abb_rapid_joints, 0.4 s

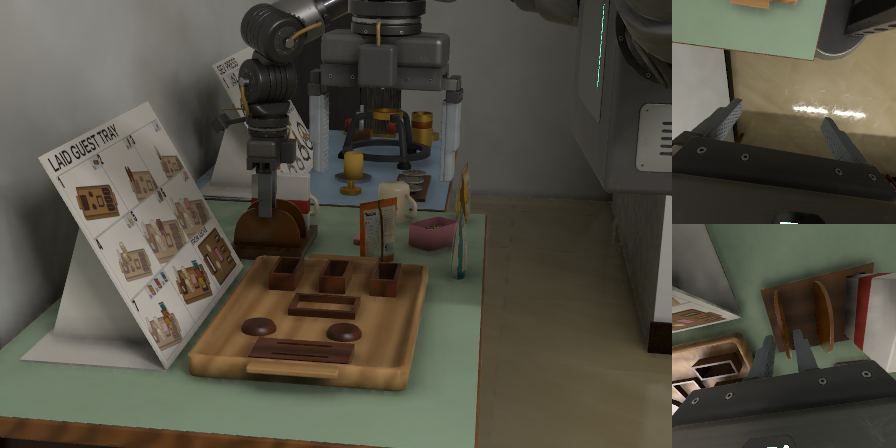R joints 97 38 -124 76 -62 12 -49, 586 -396 86, 0 0 -100, -3 -100 0, 26. L joints 142 50 -122 140 -72 28 -103, 360 321 324, 0 0 -100, -99 15 0, 110. Torso joints 744. Base. Camera 306 1332 546, 9 -96 -27, -99 -10 2
T_ROB_R: MoveAbsJ [96.8,38.0,-123.9,76.3,-62.2,11.8,-48.6], vmax, fine, tool0;
T_ROB_R: g_MoveTo 26.5;
T_ROB_L: MoveAbsJ [142.3,49.6,-122.3,139.9,-72.2,28.2,-103.5], vmax, fine, tool0;
T_ROB_L: g_MoveTo 110.0;
Set_torso [744.5];
Set_base [0.0,0.0,0.0];

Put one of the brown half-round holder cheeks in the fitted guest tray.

T_ROB_R: MoveAbsJ [94.1,37.4,-124.0,74.5,-60.3,11.0,-49.2], vmax, fine, tool0;
T_ROB_R: g_MoveTo 0.4;
